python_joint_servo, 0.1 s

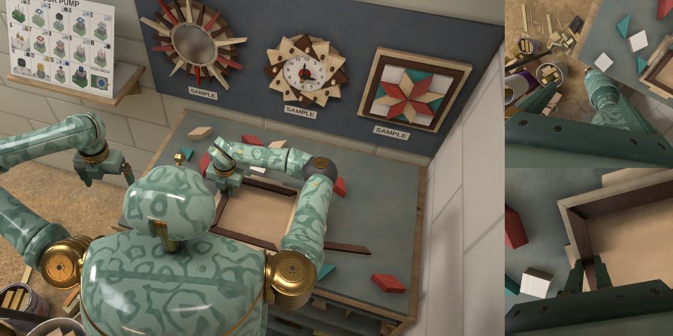R joints 98 19 -97 97 -123 99 61, 472 -44 66, 0 0 -100, -24 -97 0, 20. L joints 137 63 -96 132 164 -123 113, 329 248 277, 0 0 -100, 0 -100 0, 110. Torso joints 287. Base. Camera -252 -181 1136, 61 4 -79, 8 -100 1
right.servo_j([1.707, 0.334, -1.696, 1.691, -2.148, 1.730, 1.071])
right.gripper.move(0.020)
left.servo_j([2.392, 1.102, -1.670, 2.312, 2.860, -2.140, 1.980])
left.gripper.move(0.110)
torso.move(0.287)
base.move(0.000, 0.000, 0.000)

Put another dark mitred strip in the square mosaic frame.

right.servo_j([1.698, 0.335, -1.700, 1.690, -2.154, 1.723, 1.073])
right.gripper.move(0.000)
